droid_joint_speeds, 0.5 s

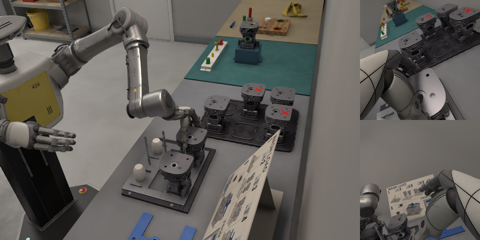R joints 45 51 5 140 -125 84 -89, 509 -128 311, 42 76 -49, 90 -29 33, 104, tips 9 -10 133, 25 112 135, 7 113 135, -11 113 131. L joints 118 40 -122 91 102 -87 168, 717 229 137, 24 4 -97, 21 -98 1, 98, tips 9 8 133, 25 -105 136, 6 -106 136, -11 -106 132. Torso joints 623. Base. Camera 1228 -530 885, -48 65 -59, 83 55 -6

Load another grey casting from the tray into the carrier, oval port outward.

[-0.01, 0.00, 0.00, 0.00, -0.01, -0.01, 0.00, 0.00, 0.000, 0.000, 0.000, 0.000, 0.000, 0.000, 0.000, 0.000, 0.000, 0.000, 0.000, 0.000, 0.13, 0.03, 0.04, -0.07, 0.09, -0.12, -0.14, 0.00, -0.001, 0.005, -0.001, 0.000, -0.009, 0.000, 0.000, -0.008, 0.000, 0.000, -0.010, 0.000, 0.003, 0.000, 0.000, 0.000]
